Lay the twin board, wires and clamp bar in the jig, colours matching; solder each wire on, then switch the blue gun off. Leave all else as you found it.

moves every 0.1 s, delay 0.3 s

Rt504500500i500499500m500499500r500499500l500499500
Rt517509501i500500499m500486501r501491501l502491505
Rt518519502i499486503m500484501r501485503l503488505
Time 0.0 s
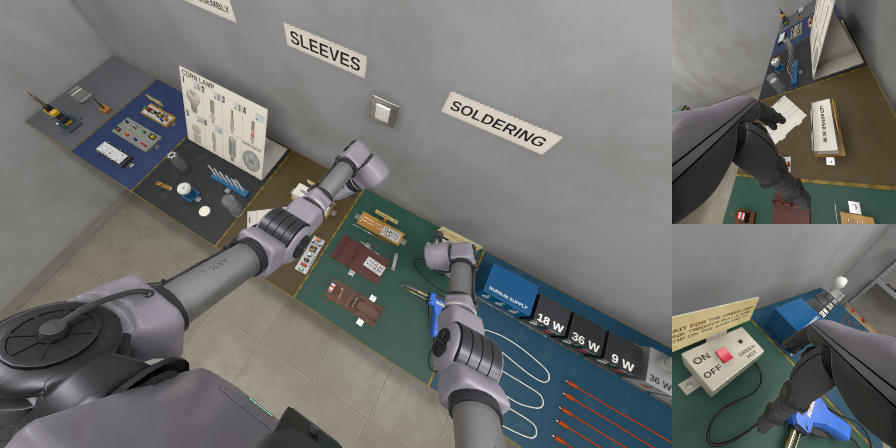C569 R606726299502600507597500477096t515488623i526605624m505606625r484606622l460602603e563625239 L506698357505600504600496494096t515512623i526395624m505394625r484394622l460398603e478622295

Rt518534502i498485503m500487502r501485502l503488505
Rt516535498i498485503m500485499r501485501l503487504
Rt512538491i498484501m500485498r501485500l503487503
Rt507537487i499484500m500485498r501485499l503487502
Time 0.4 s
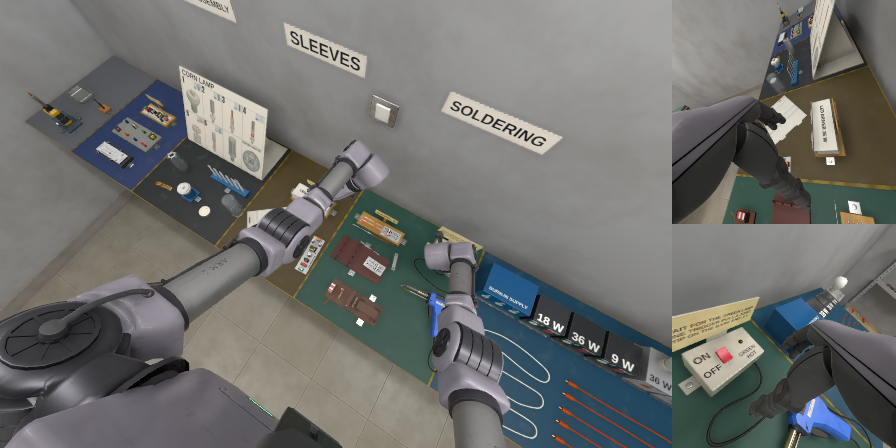C569 R606726299502600507597500477079t532501625i525598626m505593626r485595624l462592608e563625239 L506698357505600504600496494096t515512623i526395624m505394625r484394622l460398603e478622295

Rt501534484i499485499m500486496r501485498l503487501
Rt496529482i499487499m500486495r501485497l503487500
Rt495523484i499489500m500486495r501486496l503487499
Ri499490499m500487494r501486495l503487498
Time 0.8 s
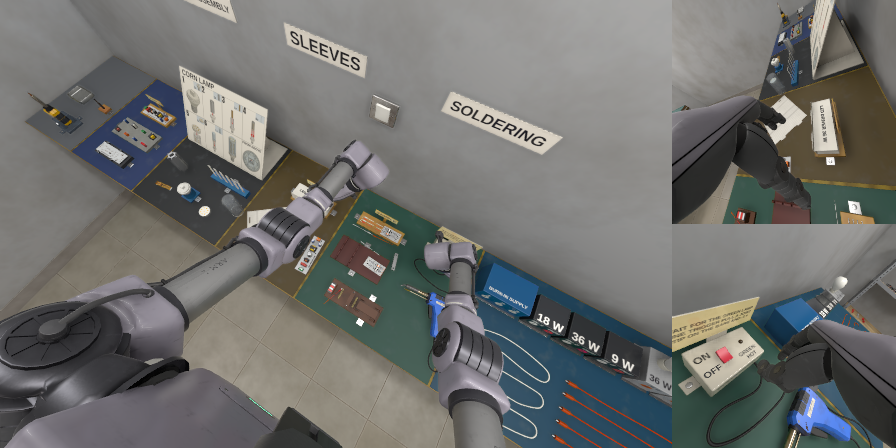C569 R606726299502600507597500477013t546548616i523577628m505575625r487576624l466576611e563625239 L506698357505600504600496494096t515512623i526395624m505394625r484394622l460398603e478622295

Ri499489498m500488493r501487494l503487498
Rt499502498i499488497m500488493r501487494l503488497
Ri499491498m500489492r501488493l502488496
R501500500m500490492r501488492l502488495
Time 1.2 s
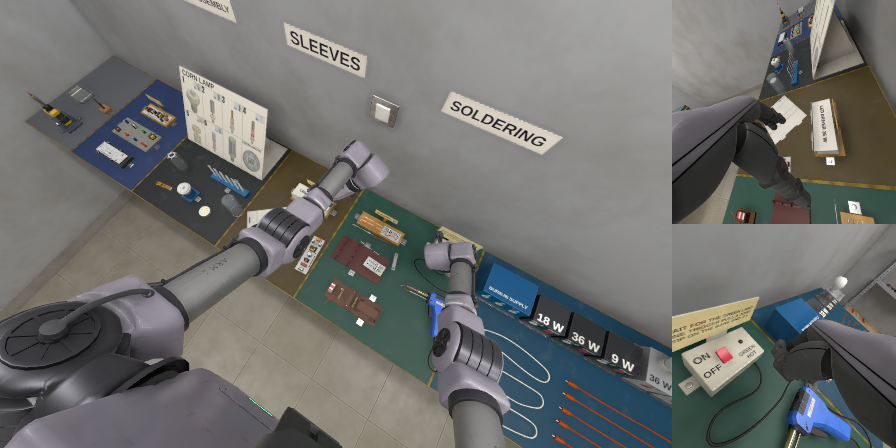C569 R606726299502600507597500477000t541575599i522563627m505557618r488558618l469559610e563625239 L506698357505600504600496494096t515512623i526395624m505394625r484394622l460398603e478622295

R505501501502498497500t501499501m500490491r501489492l502489494
R511501504505495493500t501499502m500491491r501490491l502489494
R516501505508492489500m500492490r501490490l502490493
R521498507511488485500m500492490r501491490l502491493
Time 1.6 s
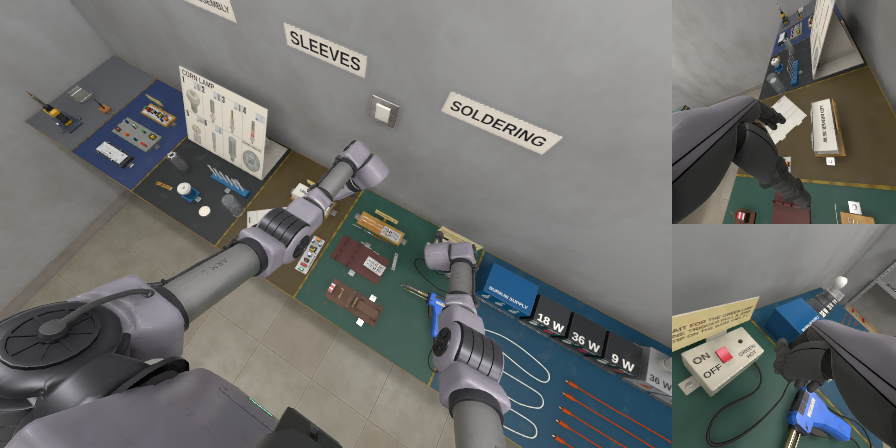C569 R606726299502600507597500477000t541576597i521552624m505544607r489542609l473543605e563625239 L506698357505600504600496494096t515512623i526395624m505394625r484394622l460398603e478622295

R522495507513484482500m500493489r501492490l501494494
R519490507514479479500m500494489r500493489l501496495
R512485507514475478500t500500499m500496490r500494490l500498496
R503481504512471478500t499501498m500498492r500497492l500498496
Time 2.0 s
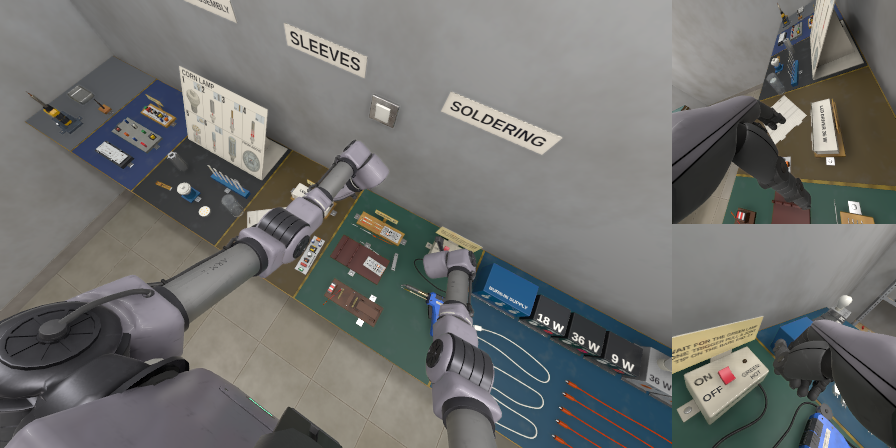C569 R614725302517596521598485490000t542575599i521552624m505533595r490529597l475531596e561630234 L506698357505600504600496494096t515512623i526395624m505394625r484394622l460398603e478622295

R492480498510468479500m500500494r500499494l500498496
R481480491506467482500m500501496r500500495l500498496
R470482484502466484500t499501498m500502496r500501495l500499496
R465485478497467485500m500502496r500501496l500499496e475515450
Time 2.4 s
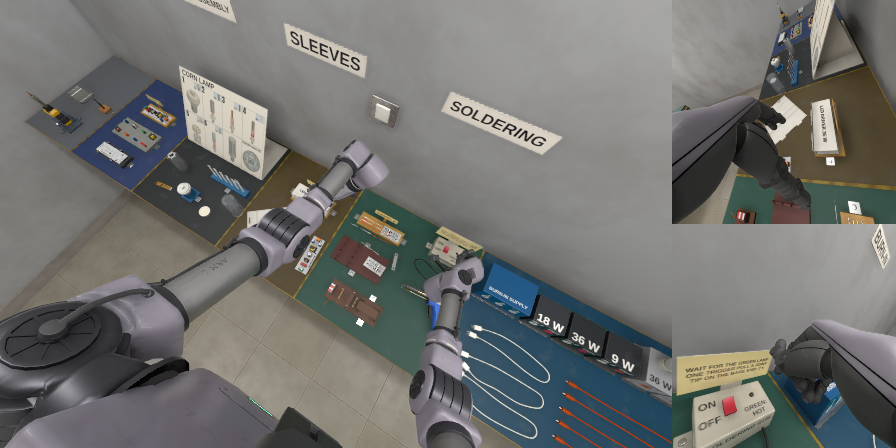C569 R619719305531583546587456520000t541575598i521552624m505528582r491523585l476527591e554641219 L506698357505600504600496494096t515512623i526395624m505394625r484394622l460398603e478622295

R463490472493469488500m500502496r500501496l500499496e475510453
R464492468490472490500m500502496r500501496l500499496
R469495466489478492500m500502496r500501496l500499496
R475498468489482493500m500502496r500502496l500500496
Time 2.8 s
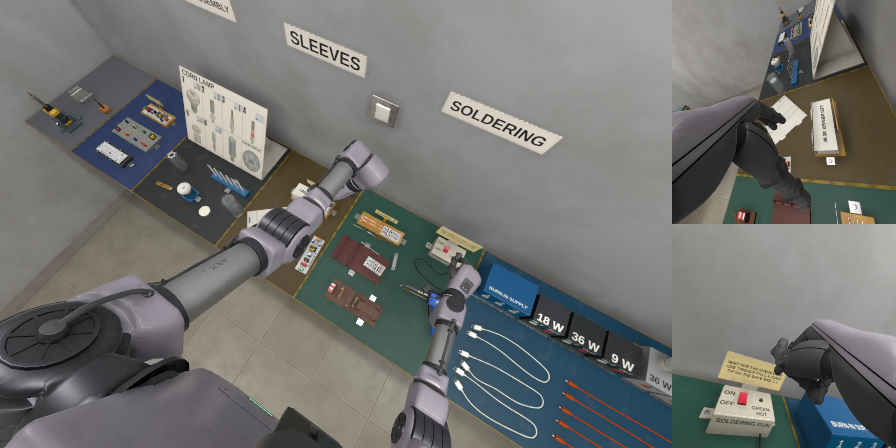C569 R606712299524577559557440555000t540577596i521552624m505530577r490524579l476526585e545649200 L506698357505600504600496494096t515512623i526395624m505394625r484394622l460398603e478622295

R480499471490486495500m500502496r500502496l500500496
R487499479492491497500m500503497r500502496l500500496
R492500487495495499500m500503497r500502496l500500496
Rt501499501m500503497r500502496l500500496
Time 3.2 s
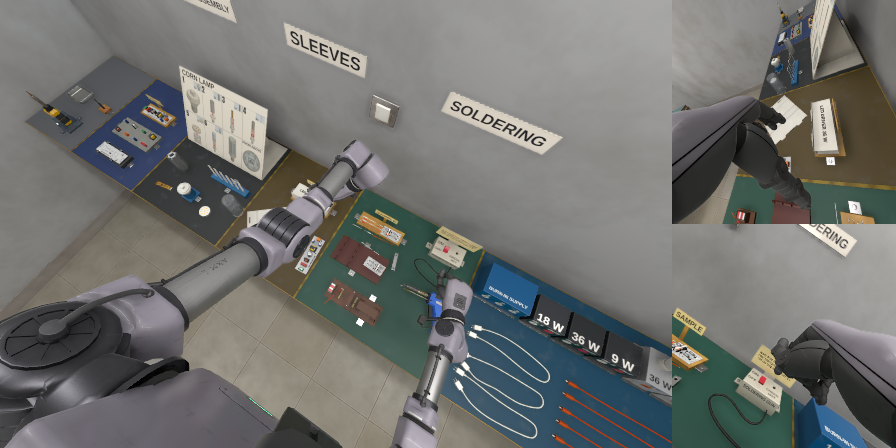C569 R594711285515584552531446578000t540577596i521552624m505533572r490526573l476525580e537650183 L506698357505600504600496494096t515512623i526395624m505394625r484394622l460398603e478622295

Rm500503497r500502496l500500496
Rm500503497r500502497l500501496
Rm500503497r500503497l500501497
Rr500503497l500501497
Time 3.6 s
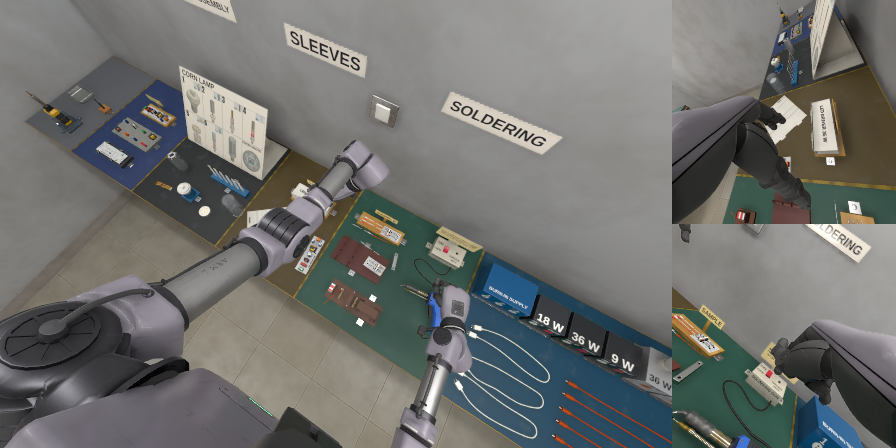C569 R591711280514587548525450583000t541576596i521552624m505537567r490529567l476525574e534650178 L506698357505600504600496494096t515512623i526395624m505394625r484394622l460398603e478622295

R500499500r500503497l500501497 L500499500
Rr500503497l500501496e498506498 Le498510497
Rr500503497e496511498 Le497517495
Rr500503497l500501497e495515497 Le497522494
Rr500503497l500502497e494516497 Le497523494
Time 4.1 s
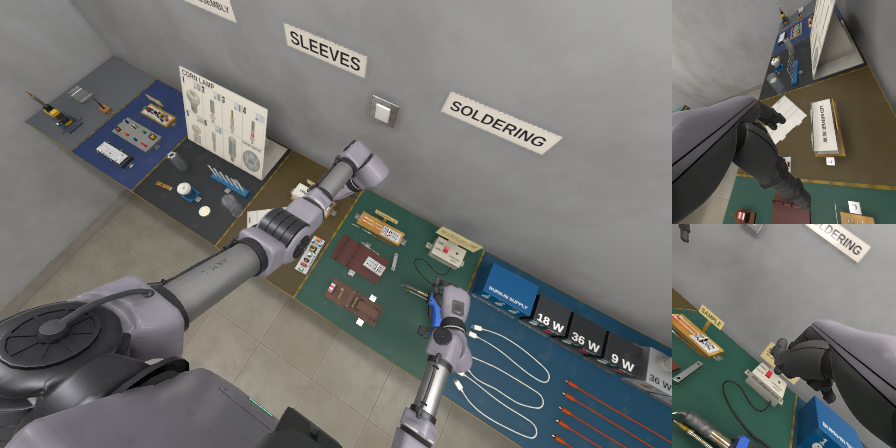C569 R591711280514587548525450583000t541576597i521552624m505540564r489533563l476526569e534650178 L506698357505600504600496494096t515512623i526395624m505394625r484394622l460398603e478622295

Rl500502497e494518497 Le498524495
Rl500502497e494520497 Le498525495
Rl500502497e495520497 Le499524496
Rl500502497e495520498 Le499524497
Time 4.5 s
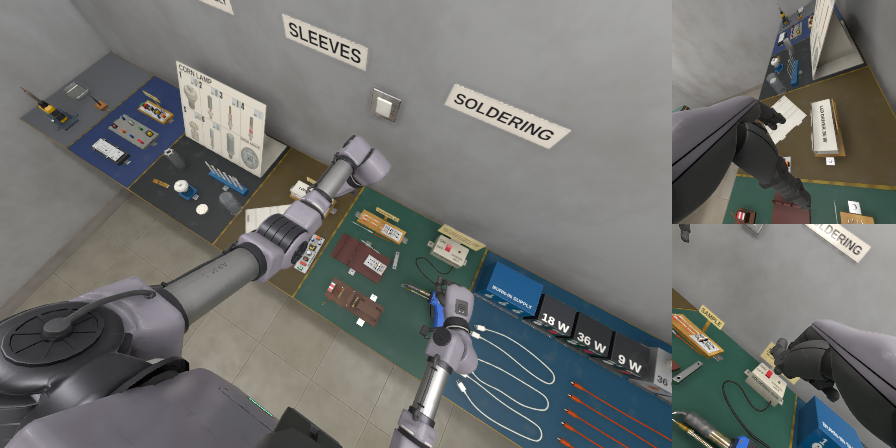C569 R587707274514587548524450583000t541576597i521552624m505540564r489537559l475528565e528651170 L501693350505600504600495494096t515512623i526395624m505394625r484394622l460398603e472626285

Rl500502497e496519498 Le500521498
Rl500502497e497517498 Le500518499
R500501500l500502497e498514499 L500501500e500515499
Rl499502497e498510499 Le500511499
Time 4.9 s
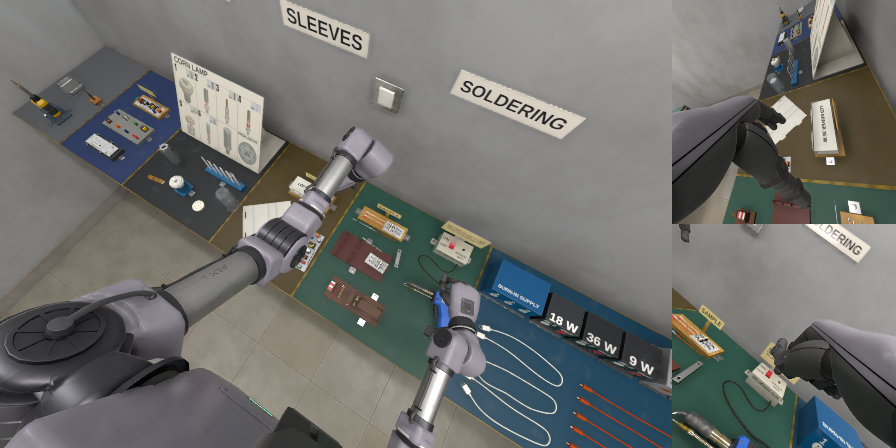C569 R584702273514587548525450583000t541576597i521552624m505540564r489537558l474530561e523655169 L499689350505600504600495493096t515512623i526395624m505394625r484394622l460398603e469631284

Rl499502498
Rl499502498
Rl499503498
hold
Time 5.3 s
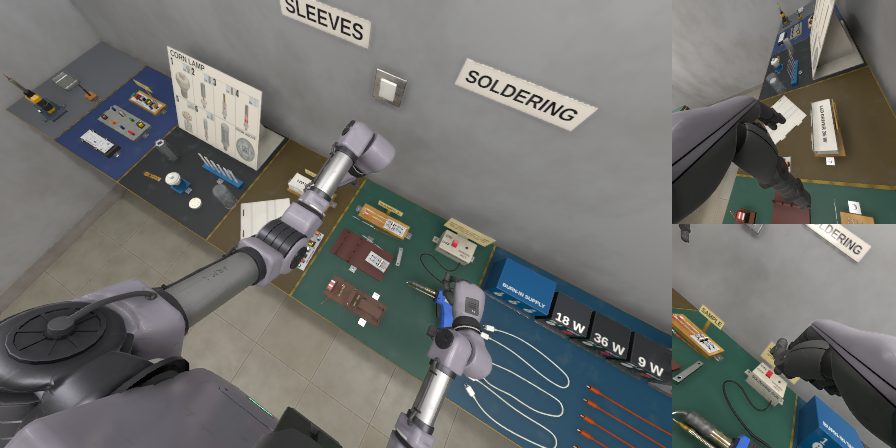C569 R588689278515587548526450583000t541576597i521552624m505540564r489537558l474533557e524647173 L504675355505600504600495492096t515512623i526395624m505394625r484394622l460398603e473625289

hold
B500500501
B502500509
B505500522
B509500537
B513500551
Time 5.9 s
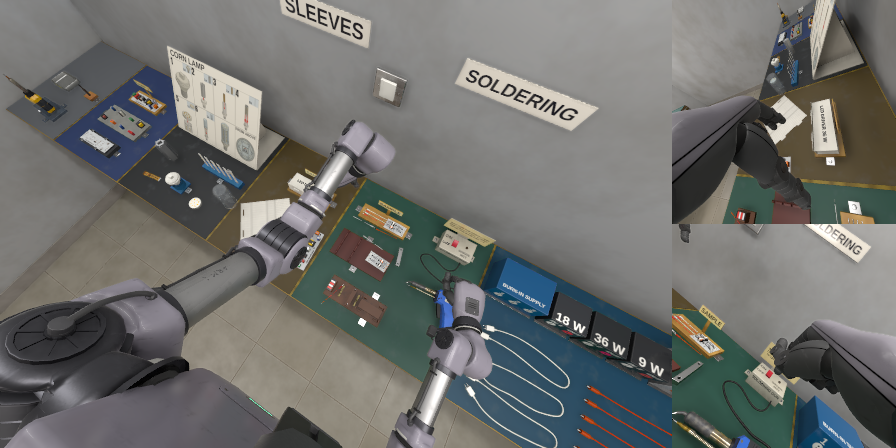C569 R588689278515587548526450583000t541576597i521552624m505540564r489537558l473536555e524647173 L504675355505600504600496492096t515512623i526395624m505394625r484394622l460398603e473625289

B516500563
B517500571
B518501576
B519501578
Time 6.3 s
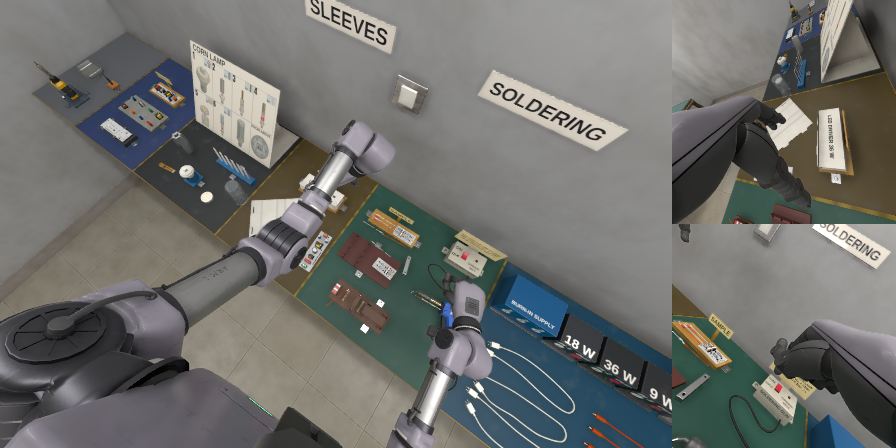C569 R586693281513587548523450584000t541576597i521552624m505540564r489537558l473536555e527652174 L498680355505600504600496496096t515512623i526395624m505394625r484394622l460398603e470629287

B518501575
B517501571
B514500560
B512500551
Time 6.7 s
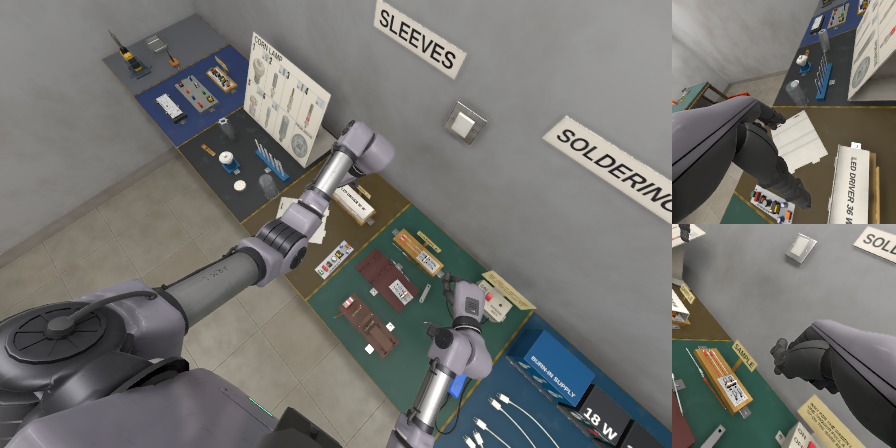C569 R584693280513587548523450584000t541576597i521552624m505540564r489537558l473536555e525652173 L497680354505600504600495496096t515512623i526395624m505394625r484394622l460398603e468629287

B509500537
B506500521
hold
hold
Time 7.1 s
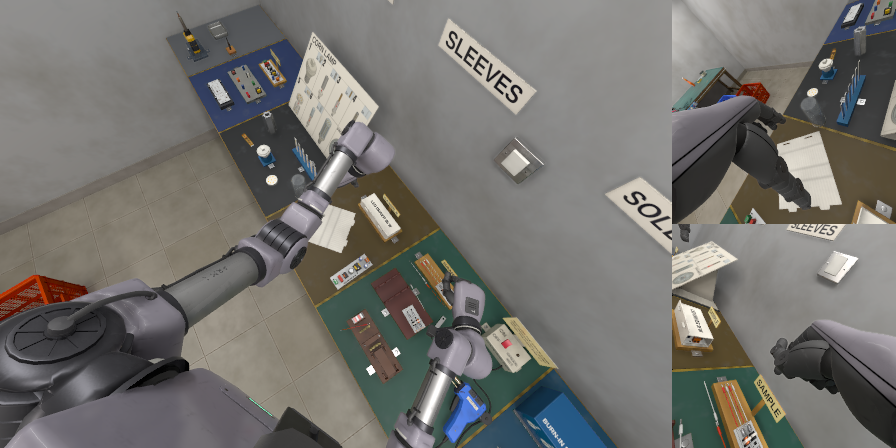C568 R586694280513587548524450583000t541576597i521552624m505540564r489537558l473536555e526652174 L500680355505600504600495495096t515512623i526395624m505394625r484394622l460398603e471630288

hold
R500500500
hold
hold
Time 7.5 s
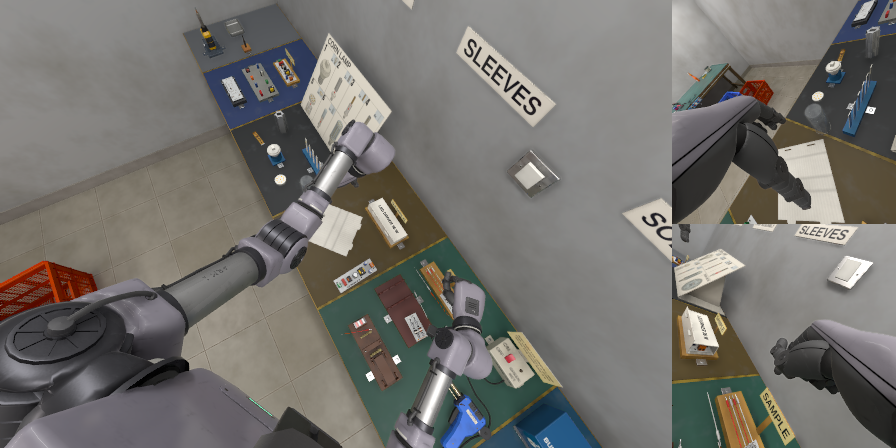C568 R586691282513587548524450583000t541576597i521552624m505540564r489537558l473536555e524650177 L500678358505600504600495494096t515512623i526395624m505394625r484394622l460398603e470627291

hold
R504501495499501500500
R510502489499503500500
R516502482497505500500
R522503477496508500500
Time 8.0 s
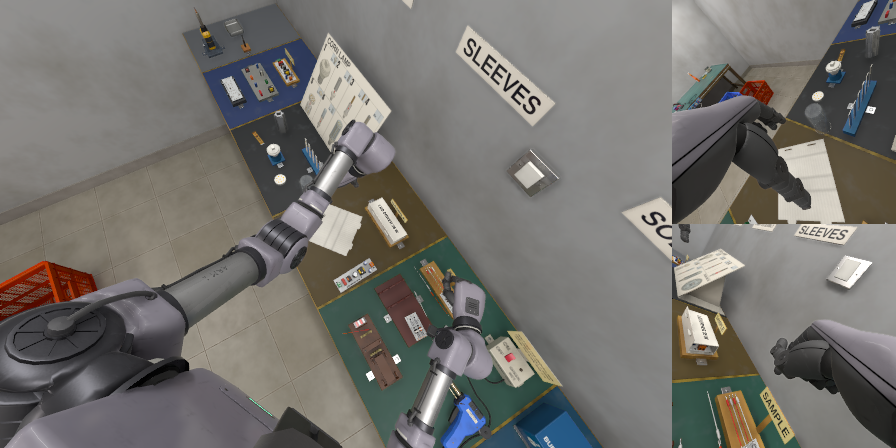C568 R585691283513587548524450583000t541576597i521552624m505540564r489537558l473536555e525650177 L500678358505600504600496494096t515512623i526395624m505394625r484394622l460398603e470627291

R527504471494512500500
R530506466492516500500
R531506466492518498500
R530506467492520497500
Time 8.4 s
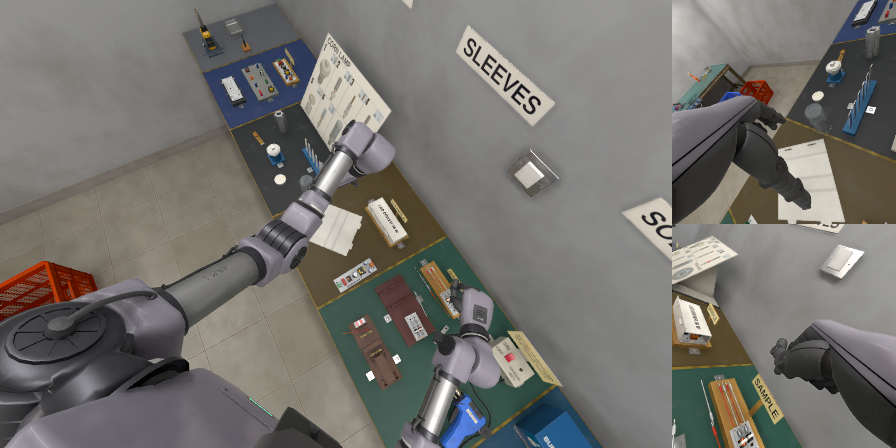C568 R592692276516588544530453583000t541576597i521552624m505540564r489537558l473536555e528650172 L500678358505600504600496494096t515512623i526395624m505394625r484394622l460398603e470627291

R530506466491522497500
R531505466491523496500
R534506465490524495500
R536507463490524494500
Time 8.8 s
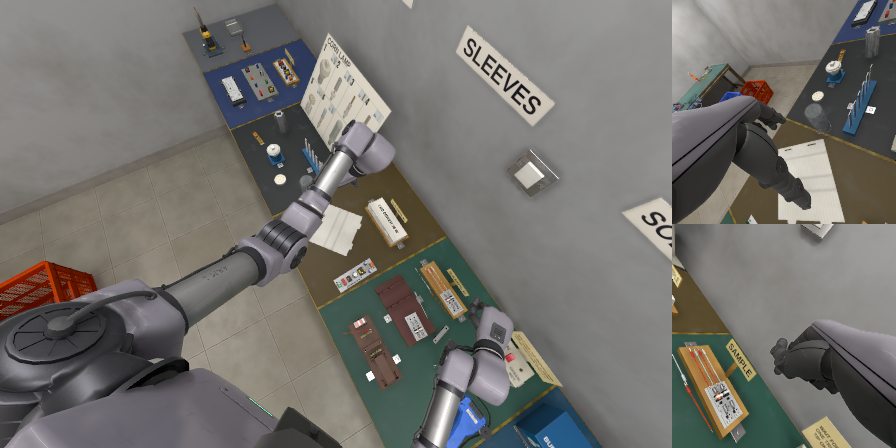C568 R605695261526592529549462578000t541576597i521552624m505540564r489537558l473536555e531649166 L500678358505600504600496494096t515512623i526395624m505394625r484394622l460398603e470627291

R535509463491522494500
R534512464492520494500
R529514469494516495500
R524514474496512495500
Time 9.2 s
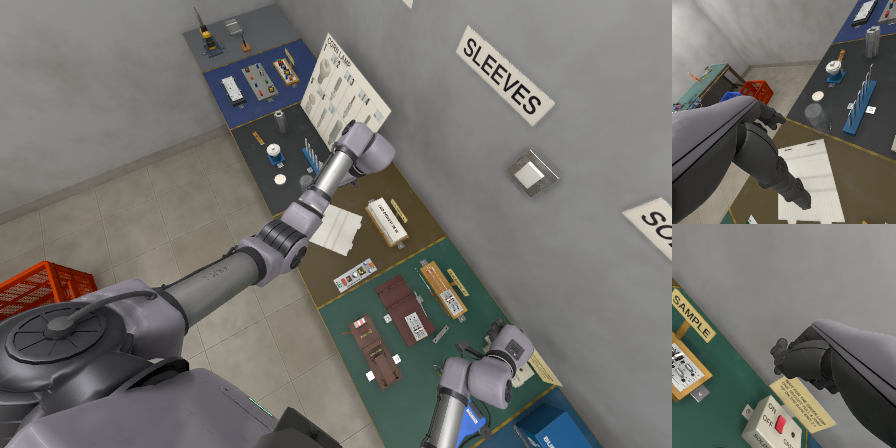C568 R619697246537593506570467563000t541576597i521552624m505540564r489537558l473536555e536648164 L500678358505600504600496494096t515512623i526395624m505394625r484394622l460398603e470627291

R517513482497507497500
R511510488498504498500
R506505494
hold
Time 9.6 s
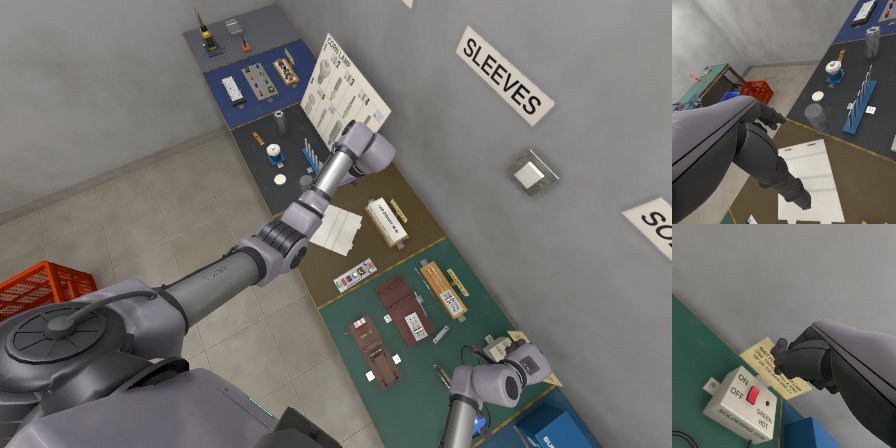C568 R632702232544589489581466548000t541576597i521552624m505540564r489537558l473536555e544647163 L500678358505600504600496494096t515512623i526395624m505394625r484394622l460398603e470627291

hold
hold
hold
hold
